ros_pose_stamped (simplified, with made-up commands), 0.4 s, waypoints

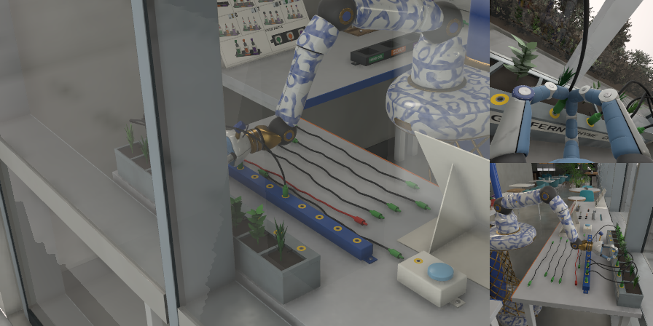R 791 -115 126, 99 -15 -6, -15 -99 3, 1, tips 0 -13 134, 1 2 134, -9 6 132. Base. Camera 1644 1354 1013, -50 -73 -47, -81 59 -5
pose: {position: {x: 0.7912, y: -0.1154, z: 0.1258}, orientation: {x: 0.728, y: -0.044, z: 0.681, w: 0.061}}
gripper: {position: 0.0013}
thumb: {thumb_x: 0.0000, thumb_y: -0.0130, thumb_z: 0.1336}
index: {index_x: 0.0014, index_y: 0.0020, index_z: 0.1338}
middle: {middle_x: -0.0089, middle_y: 0.0057, middle_z: 0.1322}
base: {forward: 0.0000, left: 0.0000, turn_left: 0.000}

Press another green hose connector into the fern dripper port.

pose: {position: {x: 0.7878, y: -0.1149, z: 0.1216}, orientation: {x: 0.730, y: -0.044, z: 0.679, w: 0.061}}
gripper: {position: 0.0005}
thumb: {thumb_x: 0.0000, thumb_y: -0.0026, thumb_z: 0.1262}
index: {index_x: -0.0120, index_y: -0.0069, index_z: 0.1213}
middle: {middle_x: 0.0024, middle_y: -0.0011, middle_z: 0.1236}
base: {forward: -0.0002, left: 0.0000, turn_left: 0.000}
